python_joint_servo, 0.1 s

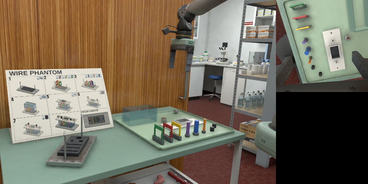R joints 50 10 2 107 3 60 -64, 345 -331 1156, 8 0 -100, 23 -97 2, 110. Torso joints 588. Base. Camera 739 643 1242, -21 -96 -19, -98 21 4
arm.servo_j([0.880, 0.168, 0.029, 1.870, 0.059, 1.055, -1.110])
arm.gripper.move(0.110)
torso.move(0.588)
base.move(0.000, 0.000, 0.000)

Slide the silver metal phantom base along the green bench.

arm.servo_j([0.821, 0.217, 0.051, 1.847, 0.072, 0.999, -0.995])
